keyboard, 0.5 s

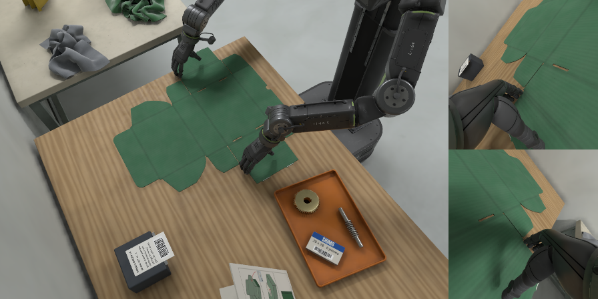R -194 1071 967, 9 98 15, -75 17 -64, 81, tips 13 -10 103, 18 90 104, 3 90 105, -11 90 102, -24 88 86. L 44 1072 566, 18 98 1, 92 -17 35, 81, tips 13 10 103, 18 -90 104, 3 -90 105, -11 -90 102, -24 -88 86. Base. Camera 1872, -5 87 49, 100 6 0

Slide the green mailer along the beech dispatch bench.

R> middle 0 -1 0 B -102 -9 0.8
